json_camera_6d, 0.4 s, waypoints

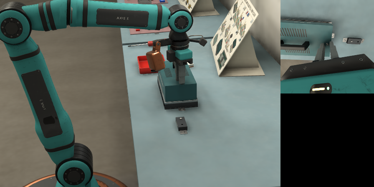R 145 -53 1636, 6 90 43, 35 39 -85, 18. Base. Camera 782, -5 -90 -43
{"arm": {"position": [0.145, -0.053, 1.636], "rotation": [0.934, -0.200, 0.296, 0.353, 0.386, -0.852], "gripper": 0.018}, "base": [0.000, 0.000, 0.000]}

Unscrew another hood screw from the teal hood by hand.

{"arm": {"position": [0.145, -0.048, 1.638], "rotation": [0.934, -0.201, 0.296, 0.353, 0.386, -0.852], "gripper": 0.018}, "base": [0.000, 0.000, 0.000]}
